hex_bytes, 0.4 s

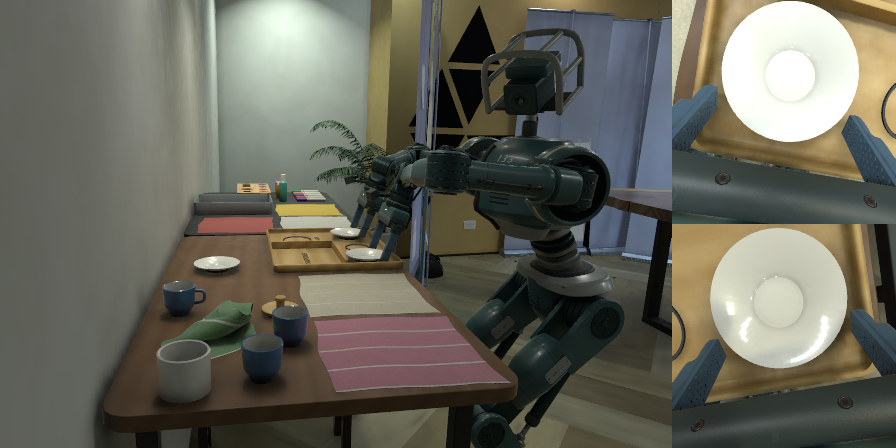R 78 350 1581, -34 94 -6, -18 -1 98, 110. L 123 350 1326, -34 94 -7, -18 1 98, 110. Base. Camera 1185, 0 21 98, 100 -2 0

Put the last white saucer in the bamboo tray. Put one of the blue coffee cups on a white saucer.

8957DE6358008008000008907DA643800800800000800800800
